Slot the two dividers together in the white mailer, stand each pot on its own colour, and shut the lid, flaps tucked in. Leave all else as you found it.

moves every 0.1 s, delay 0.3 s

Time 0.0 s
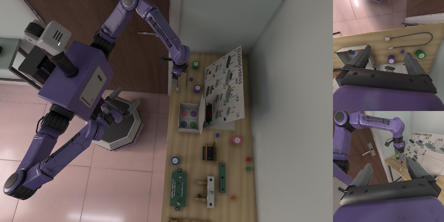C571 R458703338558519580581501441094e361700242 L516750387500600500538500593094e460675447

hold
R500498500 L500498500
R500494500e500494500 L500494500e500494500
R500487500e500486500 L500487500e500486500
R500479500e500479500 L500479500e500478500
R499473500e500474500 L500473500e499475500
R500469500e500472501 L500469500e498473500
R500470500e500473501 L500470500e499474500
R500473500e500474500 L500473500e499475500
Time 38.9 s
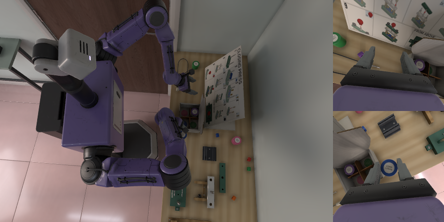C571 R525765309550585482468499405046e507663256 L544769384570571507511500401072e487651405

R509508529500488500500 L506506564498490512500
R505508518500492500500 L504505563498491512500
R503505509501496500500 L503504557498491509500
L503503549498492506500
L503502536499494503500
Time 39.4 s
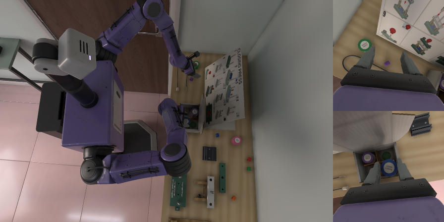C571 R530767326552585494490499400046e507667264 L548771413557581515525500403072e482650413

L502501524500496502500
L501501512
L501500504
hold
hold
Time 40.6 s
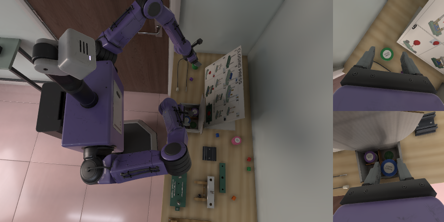C571 R530768327552585496492500400046e508668265 L549772429551584518534500406072e482652415

R500527500 L503525502e509522503
R501525499 L502519501e507515500
R500521499 L501509499500500500500e505508498
R499516499 L500503499e501504501
R499509500 Le500500500
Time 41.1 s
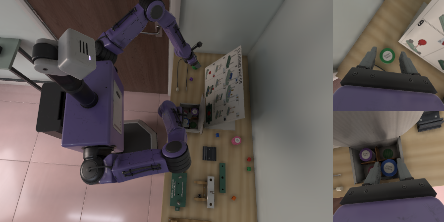C571 R530777326553585496492500400046e509675267 L550782429551584518534500406064e485661417

hold
hold
R500500500
hold
hold
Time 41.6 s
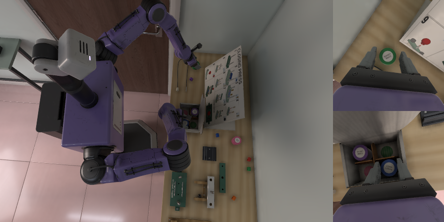C571 R529783326553585496493500400046e509678268 L550783429551584518534500406064e485662417

hold
R500500500500500500503 L500500500500500500480
hold
hold
hold
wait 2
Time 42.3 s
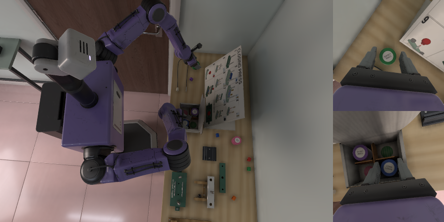C571 R530783326553585496493500400049e509678268 L550783429551584518534500406064e485662417

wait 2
R500497500 L500497500
R500491500 L500492500
R500482499 L500484496
R500472499 L498478489500501500500
R501464493 L496475477500502500500
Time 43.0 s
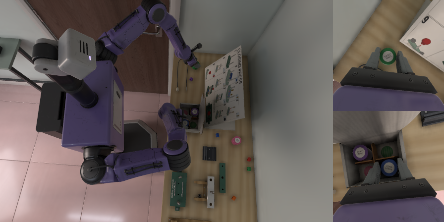C571 R529783326553585496493500400049e509678268 L550783429551584518534500406046e485661417

R504458483500498498500 L492477462500504500500
R509456471500496495500 L491482448500505500500
R514455460499494493500e488458459 L490486440501506500500
R521456455499494491508 L490489436501506500500
R527458453500493490500 L490491435500507500500
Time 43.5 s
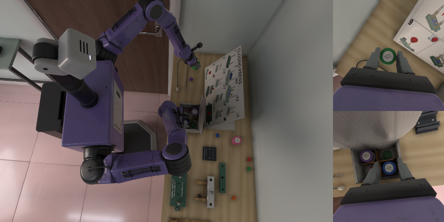C571 R530768323554584497494500400049e508665260 L549774420552584516531499405046e484651411

R535464457500493489507 L490491436500507500500e505487463
R544471463500492489500 L491491436500507501500e504488460
R553483474500491492508 L491490436500507501500e503488456
R560496484500491496500 L492490436500507500500e500488457
R563510494500491500500 L492490436499508500500e498489456
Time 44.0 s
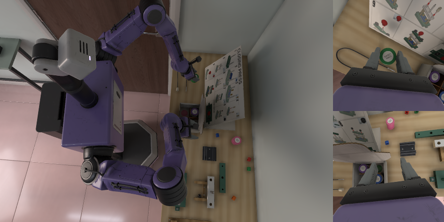C571 R542750304566575503505500400064e500652238 L544769392553584512521500402046e486644395

R563521502499492504500 L492490436499508500500e495491456
R561528506499492507500 L493491436499508500500
R558532507498492509500 L494494435500508500500
R557534506498492509500 L496497435500509500500e497503466
R557535505498492509500 L499501434500509500500e504510478
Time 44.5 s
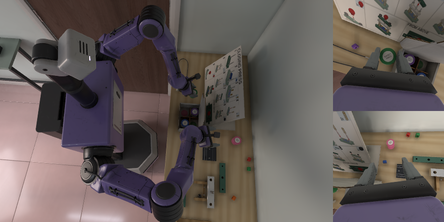C571 R568751299567574512518500402072e503659236 L541764363554584505510500400046e485640375

R555533504499493507500 L502505439500508500500e511517491
R550529505499494505500 L506508447500507500500e516522498
R540524505500495503500 L508510460499506500500e516522501
R527517504500496501500 L507508473499504500500e513519503
R515511503 L505505485e508512502
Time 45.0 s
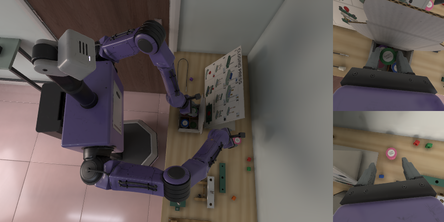C571 R592765300555582516529499404072e509673246 L540764337554584500498500400046e486642365

R506505503500499500500 L502502493500501500500
L500500498500501500500
hold
hold
hold
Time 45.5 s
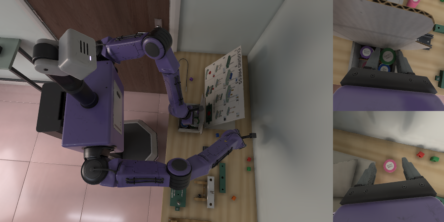C571 R604772301552583518534499406072e510689253 L543767325554584496493500400046e491650365

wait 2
R500504500 L501506501
R501511500501500500495 L502512501
R502521501 L501521501
R503528501501500500497 L500526500
R503526501500500500500 L500528500e512525502
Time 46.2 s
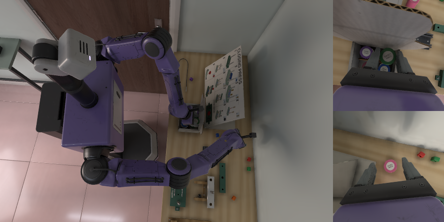C571 R604773302552583518534500406071e510690254 L543768325554584496492500400046e492651365

R502520501 L500526500
R501510500 L500521501
L499516500
L499509500
hold
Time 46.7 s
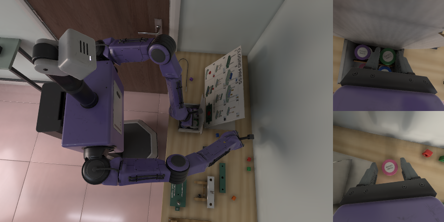C571 R605783302552583519534500406064e509699258 L543779325554584496492500400046e496661365

hold
L500500500
hold
R500500500500500500480 L500500500500500500504
hold
hold
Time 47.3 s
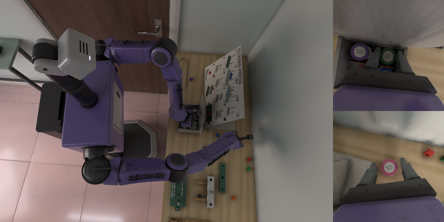C571 R605783302552583519534500406064e509700258 L543782325554584496492500400046e497663365

hold
R499499500 L500499500
R500495500 L500494500
R499488500 L500488500
R493480498500501500500 L500478500
R482476495500502500500 L499471502500501500500
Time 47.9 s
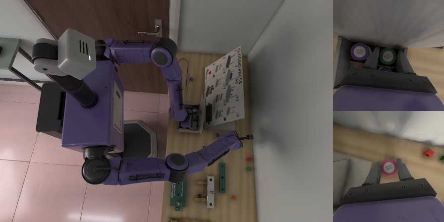C571 R605783302552583519534500406046e509700258 L543783325554584496492500400050e497663365

R466476490500503500500 L496468508499505499500e489471514
R451480485500505500500 L492470515499510498500
R440485482500505501500 L489473522498516496500
R436489482500506501500 L488475526497519495493
R435492483500506501500 L489477530496520494500
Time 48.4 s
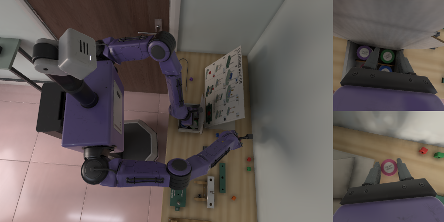C571 R598775300553583518532500405046e510681248 L543772327554584493489499401050e493652370

R435494485500506501500 L491478532496521494493
R435494488500506501500 L493480532496521494500
R434493492500506501500 L495481532496521495493
R435492500500507500500 L498484532496521495500
R438491510500508500500 L500485533496521496500
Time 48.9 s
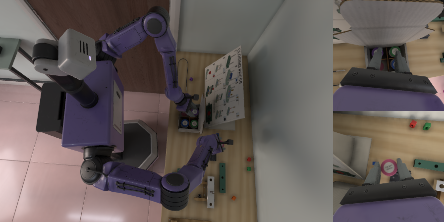C571 R570770292554583513523500403046e504665235 L538761339556578473460497408036e487647398

R446490525500508500500e502489519 L503487533496521496500
R455490538499508500500 L505489533496522497500
R466491550499508501500 L507491532497522498500
R476493558499508501500 L508492531498522499500
R485495563500507501500 L508493530499522500500
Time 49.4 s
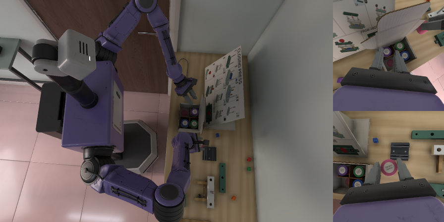C571 R545766294555583508513501401046e502660232 L537754352550573453435496424029e476651421

R489497564500506500500 L508493529500522500500
R491500565500506500500 L508494529501522500500e494519512
R493503564501506500500 L507494529501522499500e499518508
R494506558501505500500 L506494529502522499500e503516504
R495508549501504500500 L506494529501522499500
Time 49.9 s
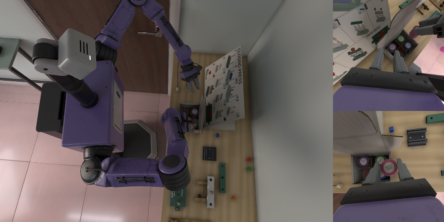C571 R534763321555583500501500400046e506662261 L541750367531570436412496453029e465662437

R496508536500503500500 L506495528501522499500
R497507522 L505495528500522499500
R498504511 L505496525500520498500
L506496521500517498500
L505498515500513499500
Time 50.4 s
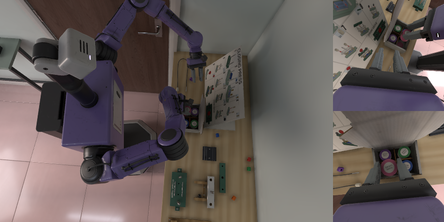C571 R531766344555584496493500400046e505670280 L544748380509571430401498485029e468668437

L504499510500509499500
hold
hold
hold
R501505498500501499500
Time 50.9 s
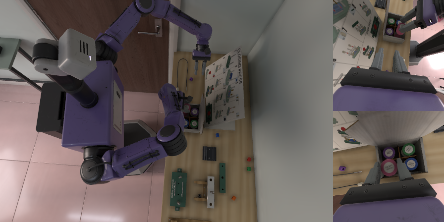C571 R531767346555584496493500400046e504671281 L546747388495571430400500507029e473671434

R501511497
R501521497
R500526499
R500528499
R500525500
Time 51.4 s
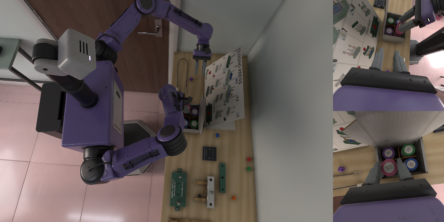C571 R531769345555583496492500400046e505673281 L546747389495571430400500508029e473671434

R500521500
R500516500
R499510500
hold
hold
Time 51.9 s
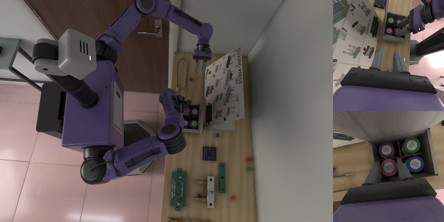C571 R531781345555583495492500400046e505681284 L546747389495571430400500507029e473671434

hold
R500500500
R500500500500500500504
hold
R500499500 L500500499
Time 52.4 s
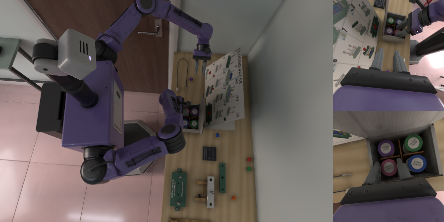C571 R531782345555583496492500400046e505682284 L546747389495571430400500507029e473671434

R500494500 L501501495
R500488500 L503504490
R500478499 L506508479
R500470498500499500500 L510512469
R503467492501495499500 L511514462
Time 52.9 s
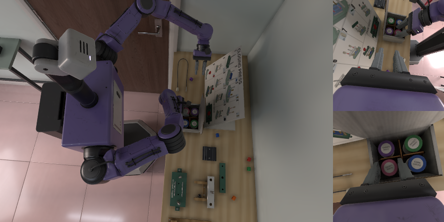C571 R531781345556583496492500400050e505681284 L546747387495571430400500508029e474671433

R504469486501491498500 L512514462
R506474479502486496500 L509512470
R506476476502482495493 L506508479
R506479474502479494500 L502504490
R505479473502479494488 L501501496
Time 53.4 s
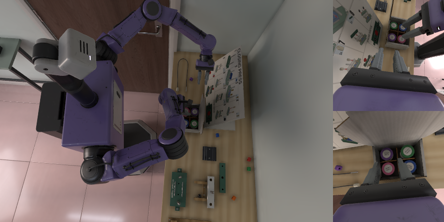C571 R532768341557582502502501400050e506670275 L551753373495571430400500508029e482673426

R505479472503479495500
R504479472503479495493
R504479473503479496500
R504480474502479496500
R504480475502478497500
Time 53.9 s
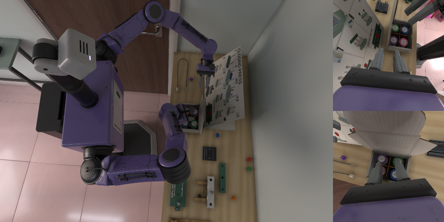C571 R535758329560576525534504406030e506660253 L552754370495571430400500507029e483674425

R503482476502478497500
R504484477502478498500
R504486478502478498500
R506489479501478499500
R506492480501478499500
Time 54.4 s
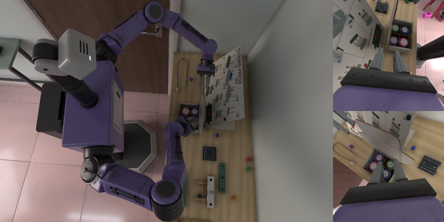C571 R536750318552572547563504423030e499655230 L552754370495571430400500507029e483674425

R508496481501478499500
R509499481500478498500
R511503481500478498500
R511506481500478498500
R512509482500478498500
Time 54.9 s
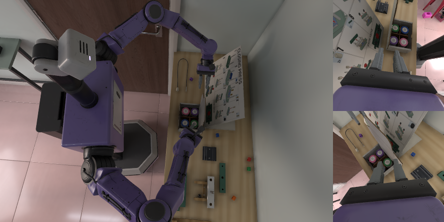C571 R539746309535570563586504449030e491652220 L552754370495571430400500507029e483674425

R511511483501478498500
R511512486501480498500e509518498
R509511488501483499500e509518498
R506509492501488499500
R504506495500492499500
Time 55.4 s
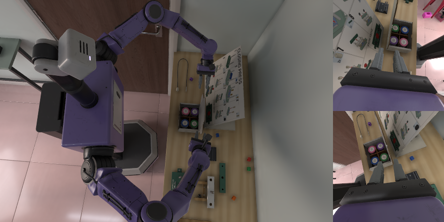C571 R545750301514569571598501480030e493655219 L552754370495571430400500507029e483674425

R502503498500496499500
hold
hold
hold
hold
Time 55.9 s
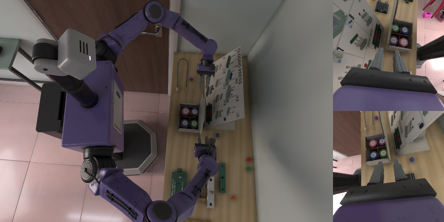C571 R547753299506568573600500492030e495659219 L552754370495571430400500507029e483673425

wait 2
R500503505500500500497 L500504496500500500497e501505500
R501508510500500500490 L500508492500500501490
R502515517 L500516485
R502520522500499501496 L501520481500500501496
R502519521 L500520481
R501515517 L500515485
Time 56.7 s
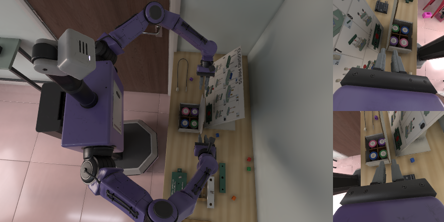C571 R547755302506568573600500492020e497661221 L552757368494571430400500508019e484675424

R501508509 L499508492
hold
hold
hold
hold
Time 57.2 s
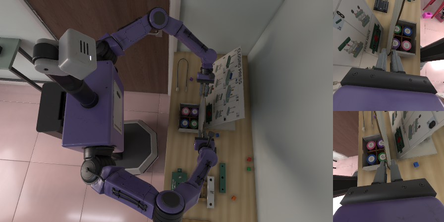C571 R548761308505568573600500493016e501666226 L552763362494571430400499508015e487678421

R500500500501500500495 L500500500500500500495
hold
R499500500500500500497 L500500500500500500497
hold
R500499500500500500497 L500500500500500500497
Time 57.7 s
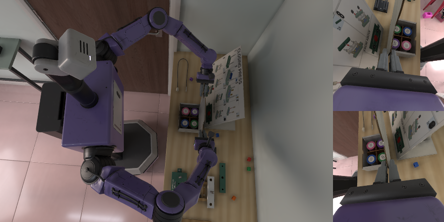C571 R548761308505568573600500493011e501666225 L552763362494571430400499508010e487678421

hold
R500500500500501500500 L500500500500499500500
R499500500500503500500 L499500500500497500500
R498500500500506500500 L498500500500494500500
R497501501500511500504 L496501500500489500504
R495501501500516500500 L494501500500484500500
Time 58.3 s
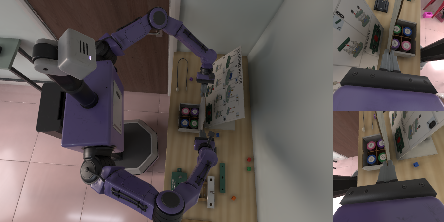C571 R548761308505568573600501492002e501666225 L552763362495571430400499507002e487678421

R494502502500520500500 L492502500500480500500
R494502502500522500500 L492502499499478500500
R494503503500522501500 L492503498499478501500
R494503504500522501500 L492503498500478501500
R494503504501522501500 L493503497500478501500
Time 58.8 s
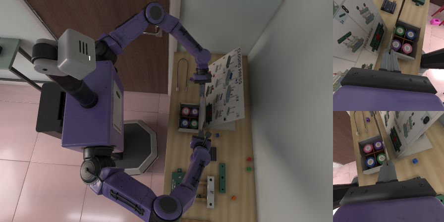C571 R546761308519568571597500474002e499666221 L550763362508571430401500489002e483675426

R495503505501522501500 L493503496500478501500
R495503505501522502500 L493503496500478502500
R496503506500522502500 L493503495500478502500
R496503506500522502500 L494503495500478502500
R496503506500522501500 L494503494500478501500
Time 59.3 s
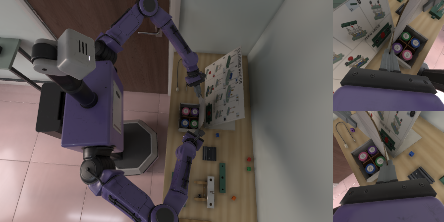C571 R543761310545568559580499440002e496675214 L546763361534570438412501453002e476668431

R496503507500522501500 L494503494500478501500
R496503507500522501500 L494503494500478501500e508493490
R496503508500521501500 L494503493500478500500e510495489
R496503508500521500500 L494503493500479499500e512499488
R495504508500521498500 L493504493499479498500e513506489
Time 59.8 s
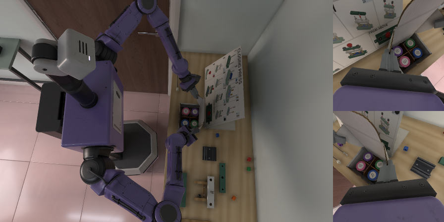C571 R541761312562567540554499416002e501680220 L544763359554570453434501425002e476665429

R494504508500521497500 L492505493499479497500
R493505509501521495500 L491506493498479495500
R493506509501520494500 L491506493498480494500
R492507508502520493500 L491507493497481493500
R492508508502519492500 L491508494497481492500
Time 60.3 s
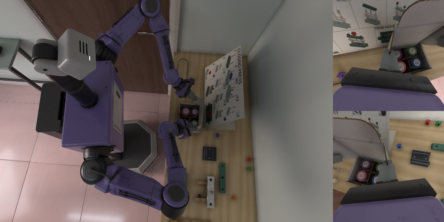C571 R539762314575564517523498403002e508682237 L541763356570566473463502407002e482667425

R490510508503517489500 L490510494496483490500
R489512507503514487500 L490512495495485488500
R487514505502510484500 L489515496495490485500e521529466
R487516504501506482500 L490517498496494482500
R487518503500502481500 L491518499497498481500
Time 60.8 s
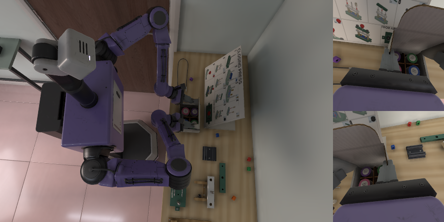C571 R535764317586550494493500400002e510685260 L536766354584553493492500400002e491677415

R489518502499500482500 L492517499498500482500
R492515502499499486500 L494515499498500486500
R494511502499500491500 L497511498499500490500
R497507502500500496500 L498507498
R498504501500500499522
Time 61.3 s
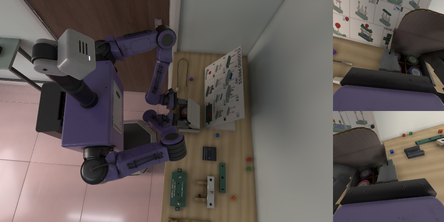C571 R530770318597523488487505401002e505692283 L532772353596526497498496400002e498691399

hold
L500502499500501502500
hold
hold
R498500501500498501500e502502495
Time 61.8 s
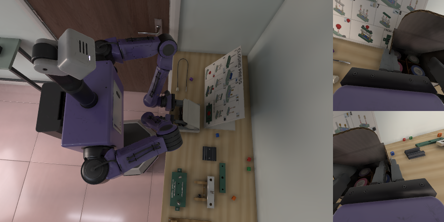C571 R529772319598516488487505401024e503694287 L531774353598519498499495400002e499694397

R495499501500495500500e503501493
R490499501500491500500e503501493
R486498501500487500500e503495495
R482497502500483500500e503494495
R481496502500481500500e503494494
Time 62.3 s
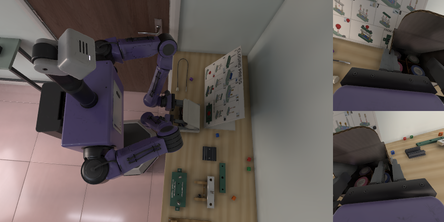C571 R528772319598517492491505401024e504694285 L531774353598519497498495400002e499694397

R484492497498483501500e504490491
R489488490496485502503
R499483484494485503500
R507480480492483505504
R514477480491482506500
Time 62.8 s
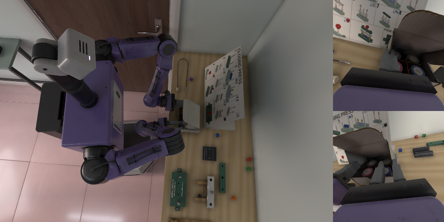C571 R520770319597518516516504401025e506690281 L531774353598519497498495400002e499694397

R516475482490481506503
R518475488490481506500
R519476494490480506500
R518478501490480506500
R517480506490480506500e478450471
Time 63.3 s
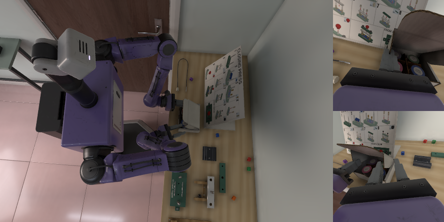C571 R524760311588529538541494409034e509670259 L531774353598519497498495400002e499694397

R514483512489481507500
R512485517489481507500
R510487522489480507500
R507490525490480506500
R505493528490480506500
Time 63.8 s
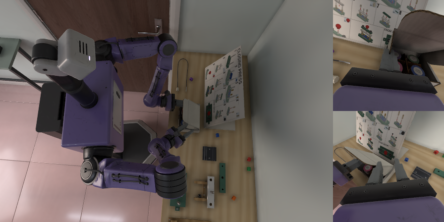C571 R532751313570544556567486427034e500649247 L531774353598519497498495400002e499694397

R502495529490480507500e494489505
R501496531489480507500e497493506
R499497531489480507500e501500504
R497499532490480506500
R496499530490481506500
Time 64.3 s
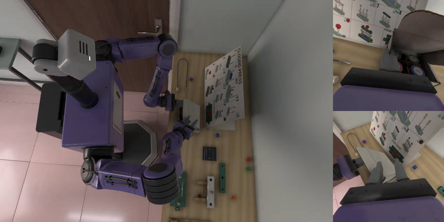C571 R534747324546559566587484453034e496642247 L531774353598519497498495400002e499694397

R497500527491482506500
R498499522492484505500
R499499516494488504500
R500499510496492502500
hold
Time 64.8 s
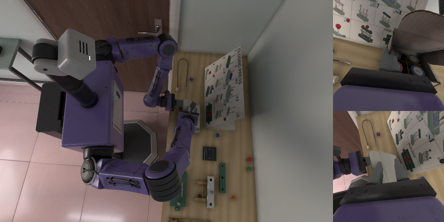C571 R533746338521572566598487483034e499647247 L531774353598519497498495400002e499694397

hold
hold
R500500500
hold
R499500500
